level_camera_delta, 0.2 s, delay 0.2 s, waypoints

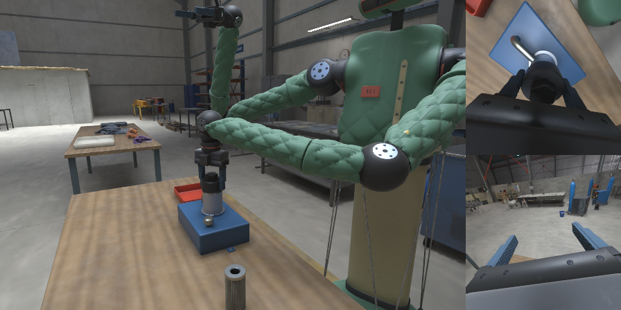R -150 -273 1006, -72 7 -69, -69 -13 71, 110. L -75 305 869, 0 100 0, 85 0 -53, 71. Camera 476, 0 23 97, 100 2 0

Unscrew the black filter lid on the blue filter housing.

R500500499500500500500 L497500497499394500490
